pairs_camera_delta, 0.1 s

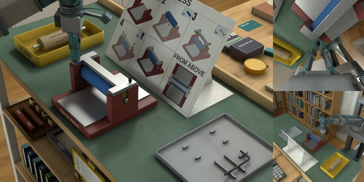R -173 -107 1279, 0 80 61, -7 60 -79, 9. Base. Camera 832, 0 -80 -60

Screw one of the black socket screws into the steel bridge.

position x=+0 y=+0 z=-1 rotation rx=-0.1 ry=+29.3 rz=+22.0 grip=-9 | base forward=+0 left=+0 turn_left=+0.0
